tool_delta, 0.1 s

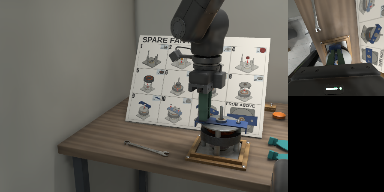R 149 282 726, 0 100 0, 51 -1 86, 9. Base. Camera 383, -1 30 95, 100 2 0

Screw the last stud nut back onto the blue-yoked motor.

R500501500500500555491
